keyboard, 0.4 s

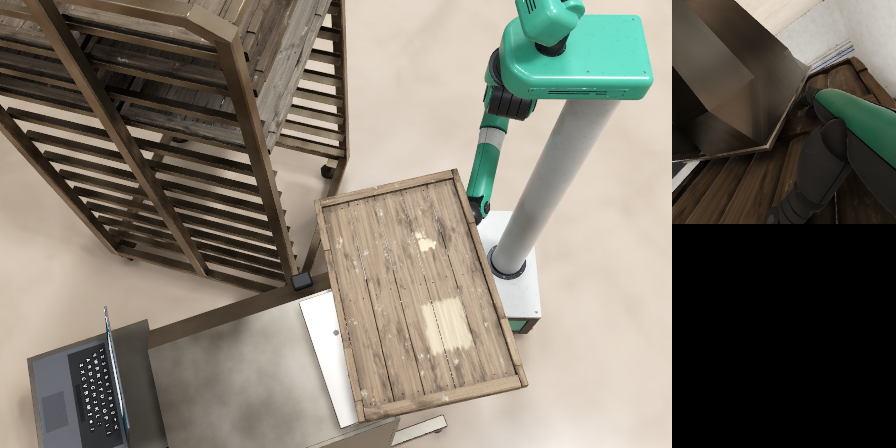R 193 1731 710, -86 -41 -30, 29 8 -95, 119, tips 20 -45 129, 30 160 130, 4 159 132. Camera 2758, -3 90 43, 100 4 0

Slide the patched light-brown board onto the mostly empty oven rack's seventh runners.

> f37 x1 thumb 1 0 0 middle 2 2 -1
